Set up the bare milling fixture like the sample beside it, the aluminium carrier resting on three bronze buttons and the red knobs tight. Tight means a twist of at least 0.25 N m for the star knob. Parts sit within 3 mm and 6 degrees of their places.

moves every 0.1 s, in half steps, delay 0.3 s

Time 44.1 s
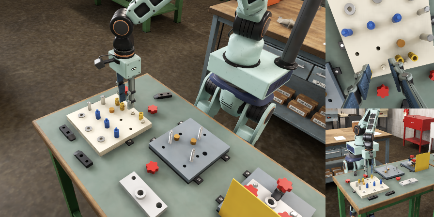C540 R477646433501600501434500575040e547523431

R473506513
R483502507
hold
R499500502
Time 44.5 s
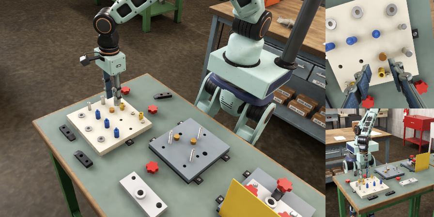C540 R468647438501600501434500575040e540528432

hold
R500500500
R500502500
R500508500
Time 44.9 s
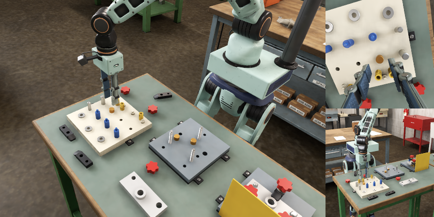C540 R467647438500600501434499575040e540528432

R500518500500502500500
R500532500
R498544499
R498544499
R500538500
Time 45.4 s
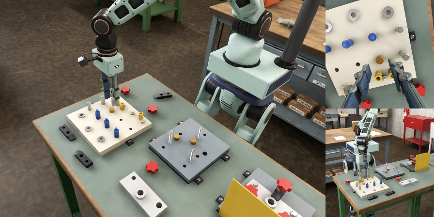C540 R467649438500600501434499575040e539529432

R500526500
R500516500
R500506500
hold
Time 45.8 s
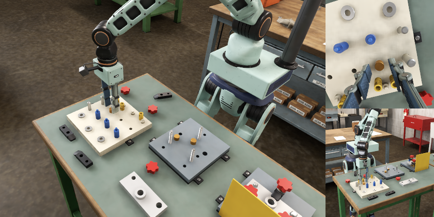C540 R466658438500600501434499575040e535534431

hold
R500500500498500499460
hold
R500500500500500500500
